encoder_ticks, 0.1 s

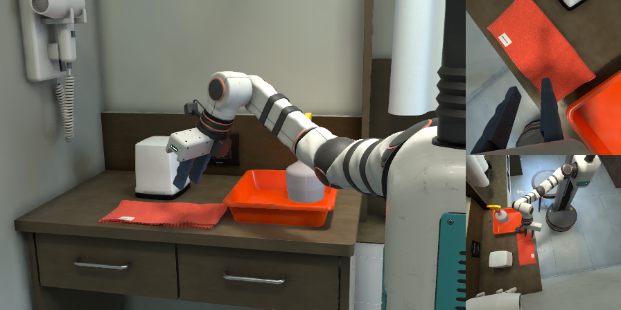R joints 54 59 54 -139 92 -11, 504 -533 889, 43 -16 -89, -38 -93 -1, 38. Torso joints 606. Camera 130 547 1204, 25 -94 -23, -97 -25 -3
2664,2718,2658,467,3091,1918,38,606

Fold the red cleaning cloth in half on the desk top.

2680,2717,2658,458,3104,1916,38,581
